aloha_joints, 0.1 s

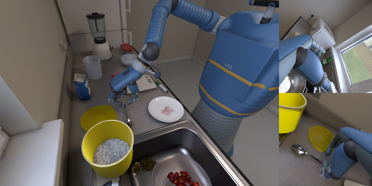R joints 114 7 54 78 -98 -56 86, 827 -1 46, -1 0 -100, 99 -15 -1, 9, tips 30 51 175, 32 101 178, 11 70 117, -18 65 104. L joints 128 89 67 126 24 85 -13, 665 691 370, 98 10 -18, 13 -98 15, 154, tips 26 17 196, 37 -167 198, 7 -168 200, -22 -169 194. Torso joints 235. Camera 936 543 574, -26 -73 -63, -94 34 0
[2.235, 1.551, 1.171, 2.200, 0.424, 1.477, -0.219, 1.00, 0.026, 0.017, 0.196, 0.037, -0.167, 0.198, 0.007, -0.168, 0.200, -0.022, -0.169, 0.194, 1.985, 0.119, 0.944, 1.361, -1.717, -0.980, 1.495, 0.06, 0.030, 0.051, 0.175, 0.032, 0.101, 0.178, 0.011, 0.070, 0.117, -0.018, 0.065, 0.104, 0.235]

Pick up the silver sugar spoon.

[2.234, 1.552, 1.171, 2.201, 0.424, 1.477, -0.219, 1.00, 0.026, 0.017, 0.196, 0.037, -0.167, 0.199, 0.007, -0.168, 0.200, -0.022, -0.169, 0.194, 1.947, 0.110, 0.920, 1.366, -1.766, -0.951, 1.546, 0.07, 0.030, 0.048, 0.176, 0.032, 0.102, 0.179, 0.011, 0.070, 0.119, -0.018, 0.065, 0.107, 0.236]
